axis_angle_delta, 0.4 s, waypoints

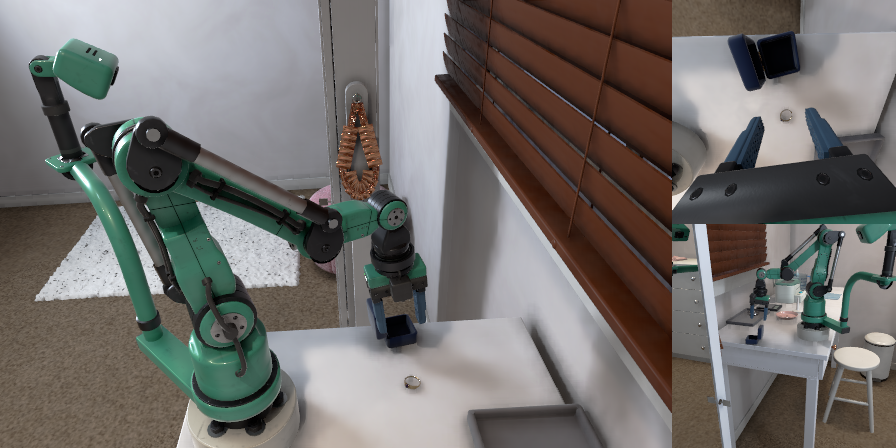R 219 -93 93, 8 -7 -99, 80 -59 11, 46. Camera -218 -418 579, 60 61 -52, 69 -72 -6

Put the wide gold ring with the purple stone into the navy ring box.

position: -1.3 -2.7 -1.8; rotation: 0.13 0.00 -0.99 43.7
